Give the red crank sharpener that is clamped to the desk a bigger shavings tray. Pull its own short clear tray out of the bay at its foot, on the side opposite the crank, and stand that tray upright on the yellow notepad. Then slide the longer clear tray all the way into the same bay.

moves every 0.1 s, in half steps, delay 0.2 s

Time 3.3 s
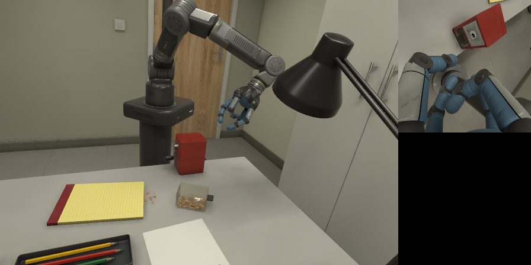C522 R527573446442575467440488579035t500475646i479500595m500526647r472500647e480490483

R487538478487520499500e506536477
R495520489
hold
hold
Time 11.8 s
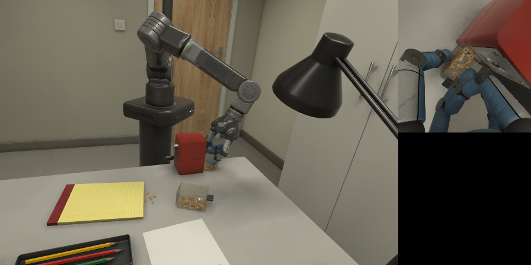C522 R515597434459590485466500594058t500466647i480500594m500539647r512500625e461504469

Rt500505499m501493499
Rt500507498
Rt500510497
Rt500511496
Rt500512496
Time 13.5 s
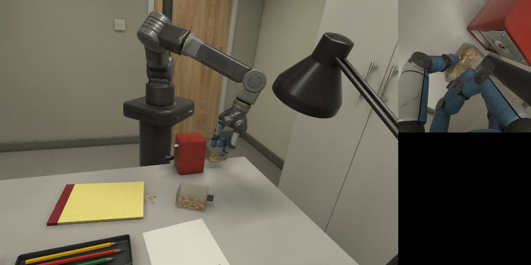C522 R523590435467594492468497595052t500474646i480500594m501542649r512500625e461503469

hold
hold
hold
R509496479500494500500
R521490453500486500500
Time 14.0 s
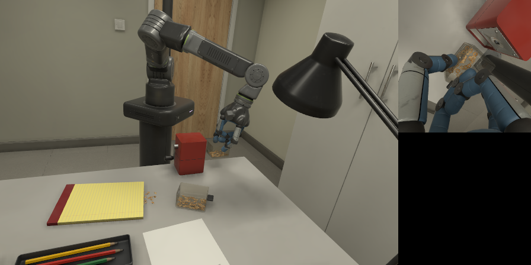C522 R524587436467594492468497595052t500474646i480500594m501542649r512500625e461502470

R527482420500474500500
R522476399498466501500e534524493
R498476389498458501500e514518492
R467478391498454501500e488508494
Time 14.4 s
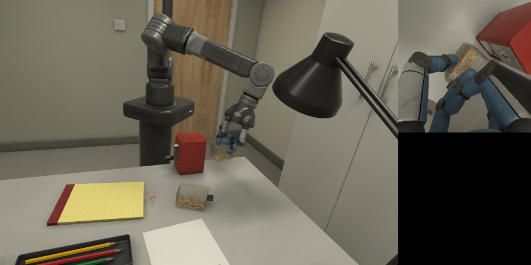C522 R527584426468594489458497591052t500474646i480500594m501542649r512500625e464505469

R433482401498454501500e452500494
R409488412500456500500e428492499
R391494425500458500500e410486504
R380498437498460501500
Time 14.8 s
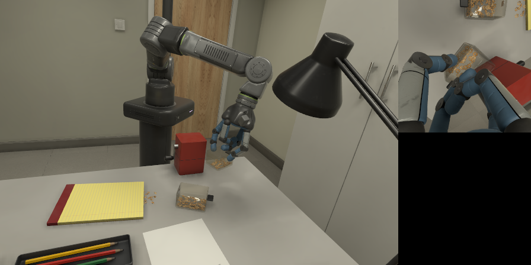C522 R521581407472594480436497576052t500474646i480500594m501542649r512500625e463507467

R373502448498462501500
R370504454498464501500
R368508458500464500500
R366510462500464500500
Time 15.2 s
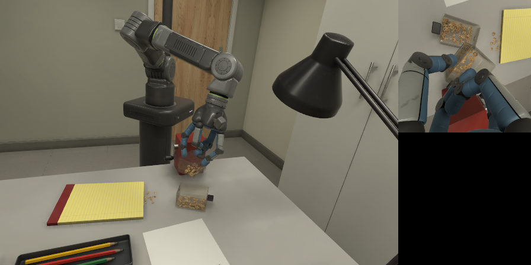C522 R503580397476594474421497561052t500474646i480500594m501542649r512500625e447504468

R364512463500464500500e405500535
R364514463500466500500
R366518462498464501500
R370520464498464501500
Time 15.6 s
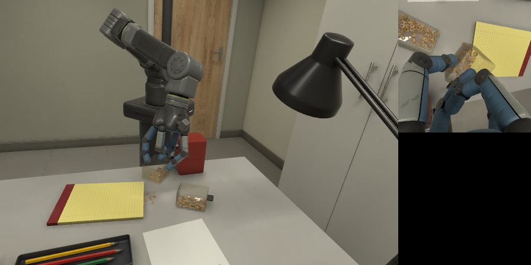C522 R477582389483594469408497539052t500474646i480500594m501542649r512500625e428504473

R387522467498466501500
R406526471500472500500
R438534478500480500500
R466542487500488500500
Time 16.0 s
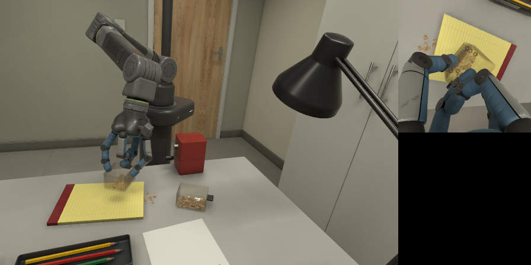C522 R457585383489593466402496521052t500474646i480500594m501542649r512500625e414507479

R487546495
R496544498
R500530500
hold
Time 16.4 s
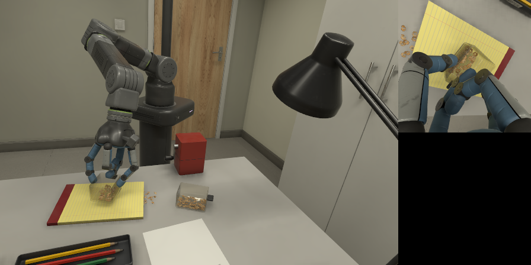C522 R448593380493594465401496512052t500474646i480500594m501542649r512500625e409513479

hold
hold
Rt500493500m500503500
Rt500494499m500505500
Rt500495498m500506500
